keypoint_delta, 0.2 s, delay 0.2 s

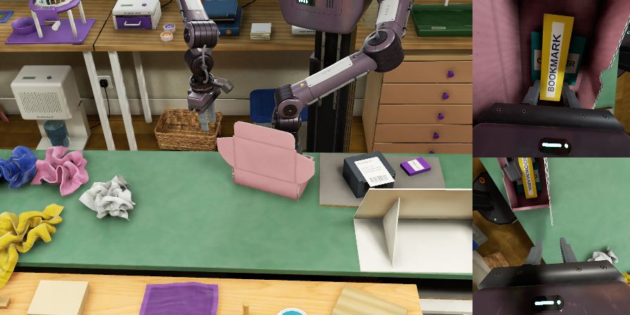R -131 986 1319, 5 100 -2, -43 0 -90, 35. L 100 1174 1284, 0 100 0, 40 0 91, 43. Base. Camera 1203, -3 65 76, 100 5 0

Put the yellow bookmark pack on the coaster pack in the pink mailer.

R500500500 L503501499512500526488500473 B500500500
